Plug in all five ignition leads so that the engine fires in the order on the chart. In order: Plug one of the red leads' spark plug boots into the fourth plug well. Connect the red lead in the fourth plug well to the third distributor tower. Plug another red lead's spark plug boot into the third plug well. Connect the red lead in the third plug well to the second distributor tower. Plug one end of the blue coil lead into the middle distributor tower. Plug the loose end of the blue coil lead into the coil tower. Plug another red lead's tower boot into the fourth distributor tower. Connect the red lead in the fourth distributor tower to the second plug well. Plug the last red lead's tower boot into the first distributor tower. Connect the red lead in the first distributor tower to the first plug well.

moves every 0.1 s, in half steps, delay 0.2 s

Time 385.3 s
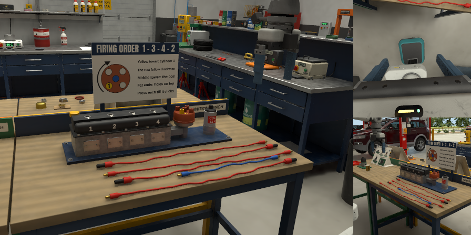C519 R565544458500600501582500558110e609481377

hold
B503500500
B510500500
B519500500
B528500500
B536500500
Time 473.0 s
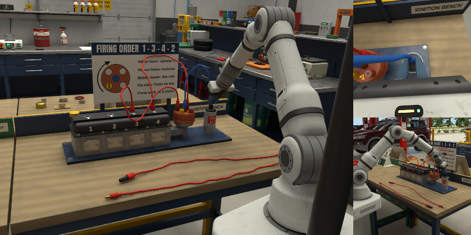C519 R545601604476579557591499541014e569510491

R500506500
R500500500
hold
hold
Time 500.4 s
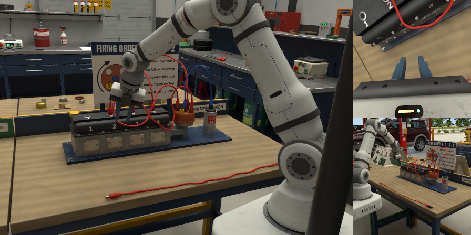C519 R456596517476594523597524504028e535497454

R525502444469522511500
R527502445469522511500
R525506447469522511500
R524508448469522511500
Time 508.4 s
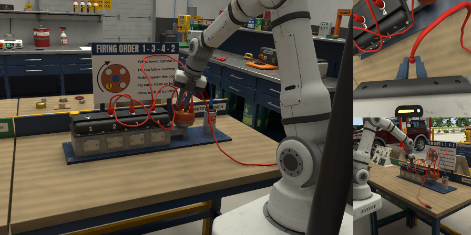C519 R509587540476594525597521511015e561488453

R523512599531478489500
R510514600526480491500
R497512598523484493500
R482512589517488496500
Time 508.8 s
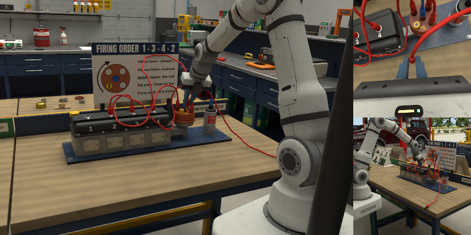C519 R515589559478589540595510530015e560491462

R473512576513492497500
R473510558509494498500
R480506535
R492502518
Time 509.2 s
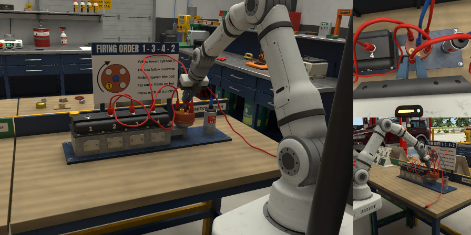C519 R514592576478585548592502539015e557498473

hold
hold
hold
hold
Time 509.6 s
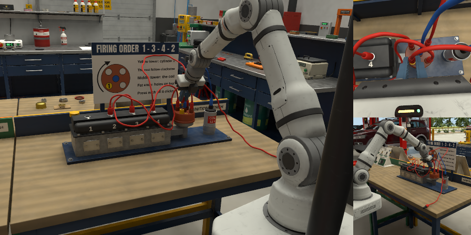C519 R511593583477584550591500541015e555501477

R499508498506500500500
R499514498510500499500
R499520498508500501500
R499518498506500500500
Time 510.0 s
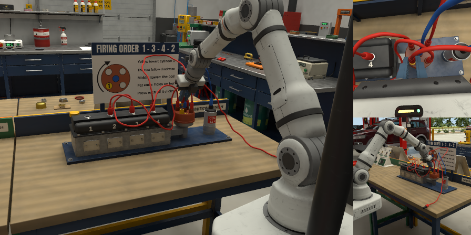C519 R511593583477583551591500541015e555501477

R502520499
R500518500
R500522500
R500528500
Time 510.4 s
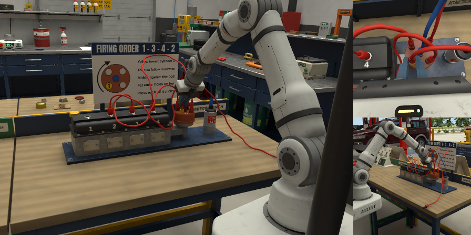C519 R510597583477581555591498541015e554502477

R500534500
R500536500
hold
hold
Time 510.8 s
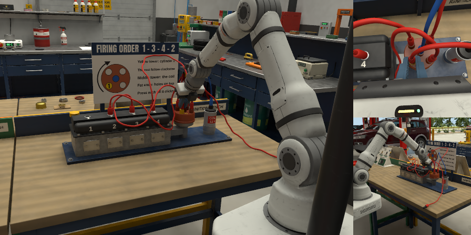C519 R511600582477580556591498541014e554503478

R500520500
R500514500
R500506500
R500500500
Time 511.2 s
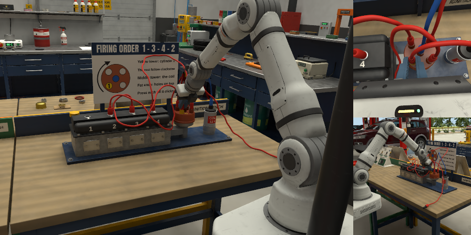C519 R511601583476579557591498541014e554503479

hold
hold
R500500500500500500519
hold
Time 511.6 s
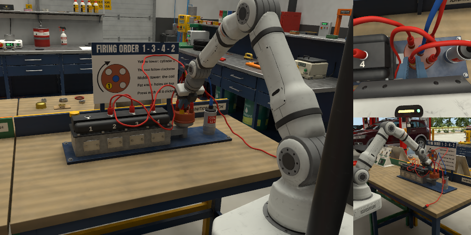C519 R511601583477580555591498541014e554503479

hold
hold
hold
hold
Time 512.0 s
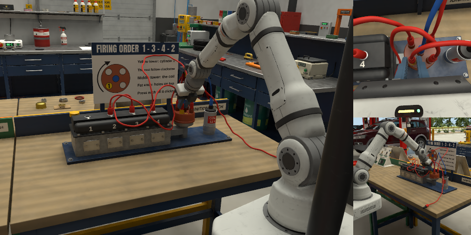C519 R510601583477580555591498541024e554503479

R503498497
R508494485
R517488467
R528482441496500498500
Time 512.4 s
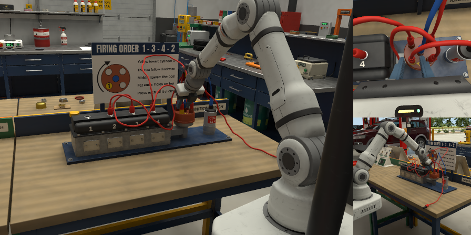C519 R511601582477580555591498541033e554503479

R540478423492498494500
R554478416484498490500
R570484419477498486500
R585492437470498484500
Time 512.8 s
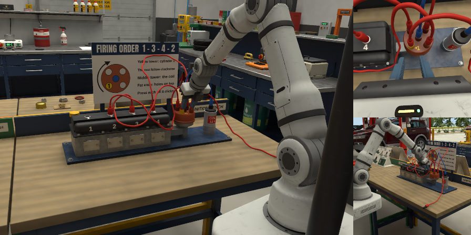C519 R517597570479583552591497542033e557496471

R591498456466496479500
R594502471463496479500
R595504479465496478500
R598504479465496478500
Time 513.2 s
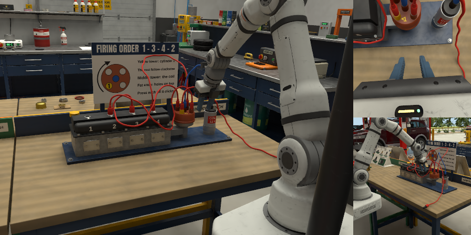C519 R533596557488594533590495544033e564491463

R598502479465496478500
R596502480463498479500
R596504480465498478500
R595506481465496478500
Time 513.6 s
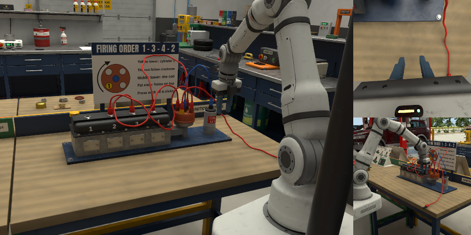C519 R550596553500599512588494547033e568492467

R592510484466496479500
R586518489466496479500
R581526493465496478500
R575534496465496478500
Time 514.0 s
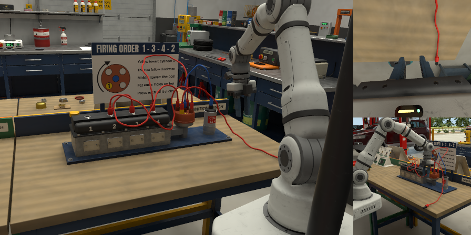C519 R572598548515598485586495551033e571496474

R571540499465498478500
R566548503466496479500
R560556509466496479500
R556562513466496479500
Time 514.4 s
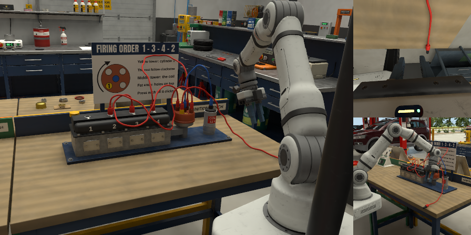C519 R587605547529588462584496554033e574506487

R554564514466496479500
R551564514467496481500
R546558513470496481500
R536546511478498484500
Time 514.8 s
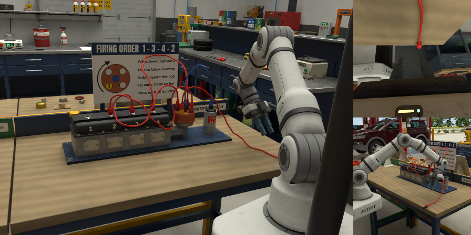C519 R598617549541571443582499557033e575523503

R525530507485498489500
R513514502
hold
hold
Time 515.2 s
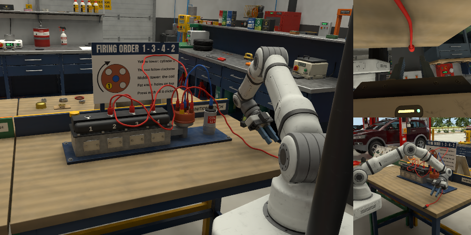C519 R605626551547559434581500558033e577540512

hold
R506504489
R514510477
R527516461499500498500
R535520449
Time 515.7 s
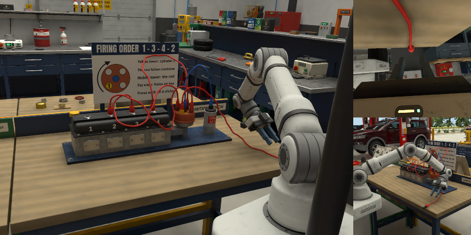C519 R605626550548558434581500559033e577540512

R538526443
R536530447500502500500
R528536460
R520538472
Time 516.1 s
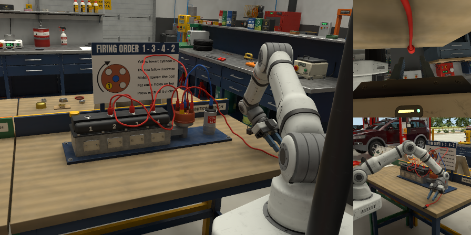C519 R612631541548557434581499559033e580536510

R511534482
R505524493
R502512499
hold
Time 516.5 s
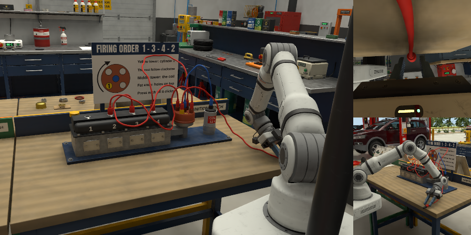C519 R616638534548557433582499558033e583537511

hold
R500502500500500500466
hold
hold
hold
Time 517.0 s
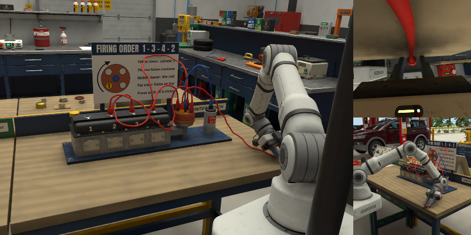C519 R616640534548557433582500558033e584538511

hold
hold
R503492500501500502500
R503476500505500503500
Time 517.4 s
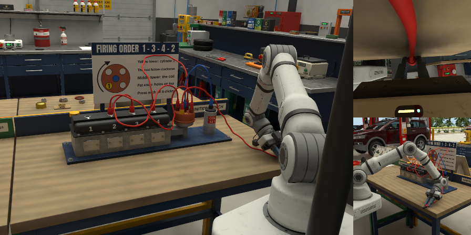C519 R616640534548557433582500558019e583538511

R497450500510500505500
R490426501512500508500
R470416499515502511500
R445420497518504511500
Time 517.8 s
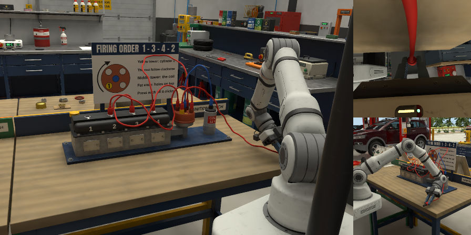C519 R616633534546561436581499558019e584532508

R421434494520504511500
R406446492519502513500
R399454490519502513500
R396458492519504513500
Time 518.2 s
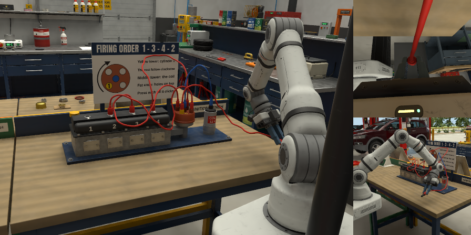C519 R606619534541571443582498557019e580517498

R396458492519504513500
R396456492519502513500
R396456492519502513500
R396456492519504513500
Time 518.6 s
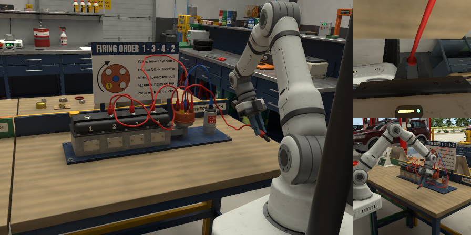C519 R582609533533582454584497555019e572506487

R396456492519504513500
R396456492519502513500
R396456492519502513500
R396456492519502513500
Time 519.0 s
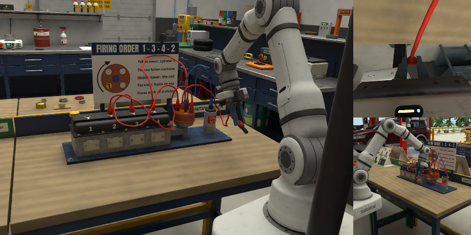C519 R561600532526590466585496553019e565499477

R396456492519502513500
R396456492519502513500
R396456492519504513500
R394460494519504513500
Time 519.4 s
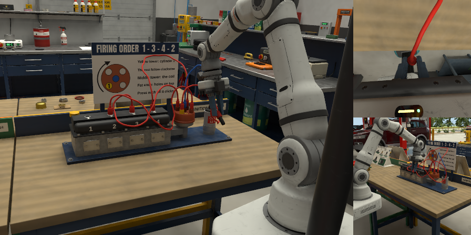C519 R539591531518596479586495551019e560494467

R391468493520502514500
R388474496520502514500
R388480496519502513500
R387486497519502513500
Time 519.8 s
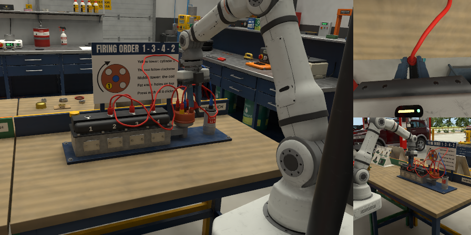C519 R517584530509599492587496549019e556492461

R387494497519502513500
R385500499522502513500
R385506499522502513500
R385508499520502514500
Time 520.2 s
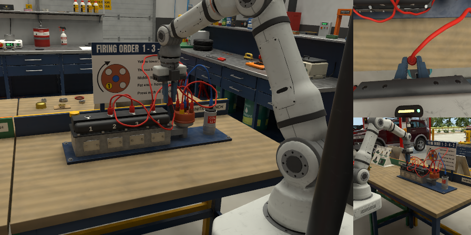C519 R494581530501600505588496547019e549493458

R385512499519502513500
R387510500519502513500
R387510500520502511500
R388510499520502511500
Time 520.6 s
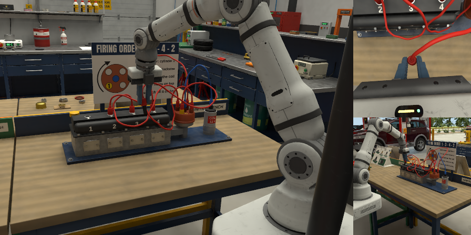C519 R470583530493598520589497545019e539496458

R387510500522502513500
R387510500520502514500
R388510505519502513500
R393510513519502513500
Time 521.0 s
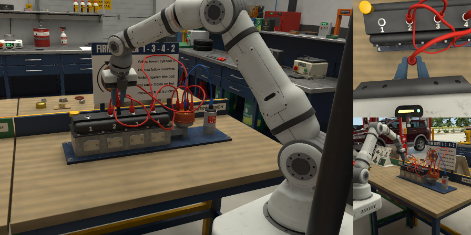C519 R450584531487594532590498543019e528503458

R403512528518500511500
R420514548516500510500
R437514562514500507500
R455512568510502505500
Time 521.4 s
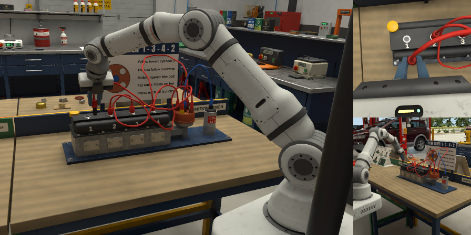C519 R426587535480587545591500542019e515513460

R470508557507500505500
R484504540
R494502521503500500500
hold
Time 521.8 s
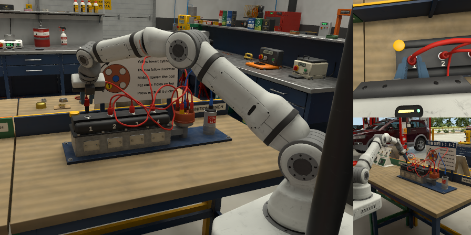C519 R417589547477584550591500541019e508527466

hold
hold
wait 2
R500510503501500502500
R500518503
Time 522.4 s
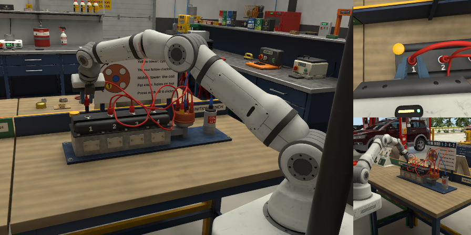C519 R417589549478583550591500541019e506529467

R500522503503500500500
R498518501
R500518500
R502520499
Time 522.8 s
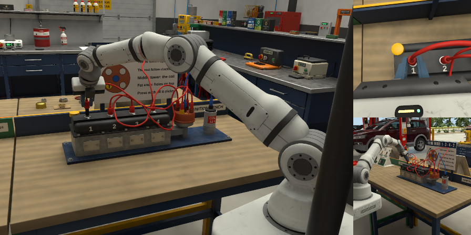C519 R417593549477583552591500541019e506530468

R501526502
R500528503
R501530502
R501534502
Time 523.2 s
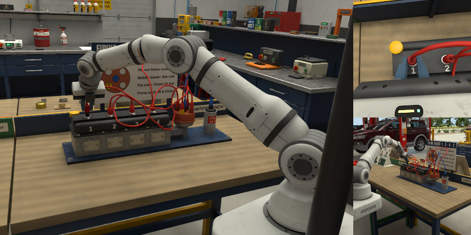C519 R417596549477583552591500541019e506531468

R500538503
R500544503
R500534503
R500526503
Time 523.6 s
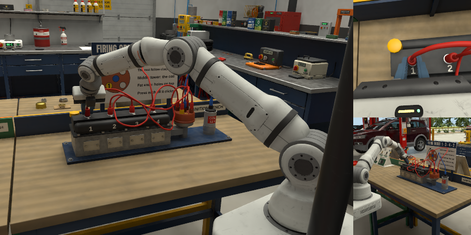C519 R417600549476582552591500541019e505531468

R500520503
R500512503
R500506503
R500500503
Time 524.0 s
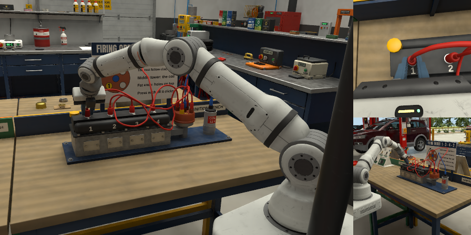C519 R417601549476582553591500541019e505532468

R500498503
hold
hold
R500498503500500500540
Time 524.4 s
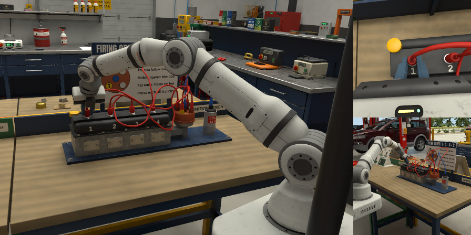C519 R417601549477583552591500541019e505532468

hold
hold
hold
hold
hold
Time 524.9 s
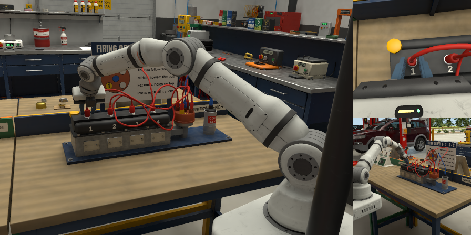C519 R417600550477583552591500541034e505532468

hold
hold
R503498492
R510494481
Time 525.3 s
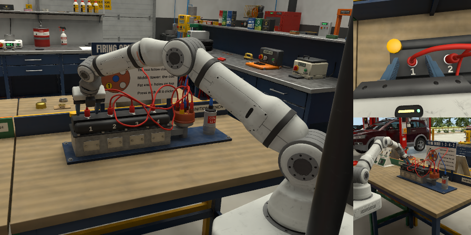C519 R417600550477583552591500541059e505532468

R518488463
R526482448
R533478434
R538476422
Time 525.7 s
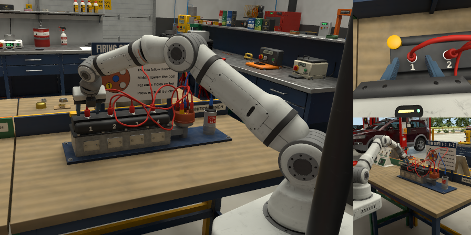C519 R418599546477582552591500541059e507527466

R542476417
R542474414
R540474418
R538476425
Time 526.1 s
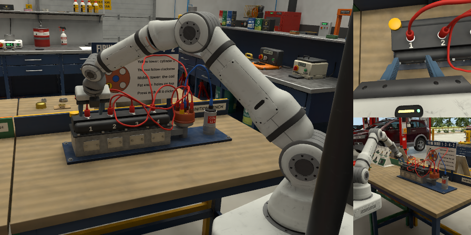C519 R425595531477582552591500541059e514513457

R531482438
R520486456
R512492477
R505498490
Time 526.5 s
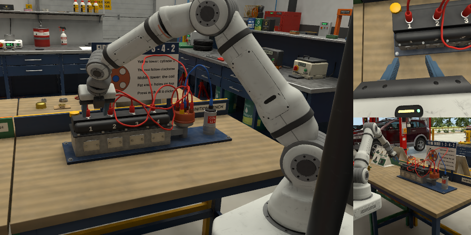C519 R432590515476582552591500541059e521503448

hold
hold
hold
hold
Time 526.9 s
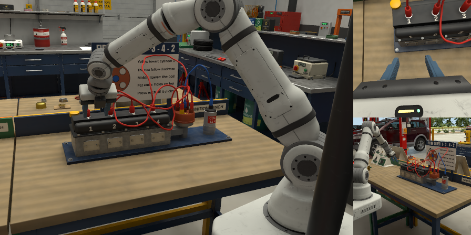C519 R434589512477583552591500541059e523501446

hold
hold
hold
hold
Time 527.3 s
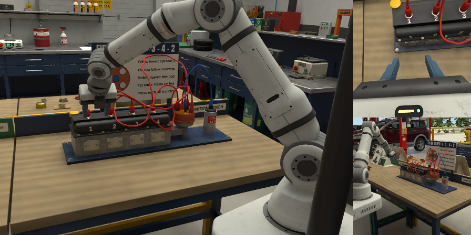C519 R434589512477583551591500541059e523501446

hold
hold
